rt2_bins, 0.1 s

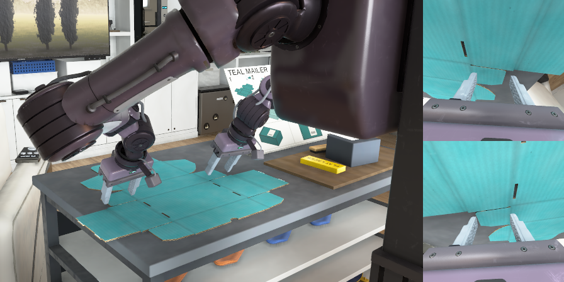R 559 -157 30, 53 6 -85, 1 100 7, 60. L 561 154 29, 53 -7 -85, 1 100 -8, 60. Base. Camera -388 679 462, 73 -62 -27, -64 -77 2

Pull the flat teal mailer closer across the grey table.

0 128 128 129 128 128 128 116 128 128 129 128 128 128 116 128 128 128
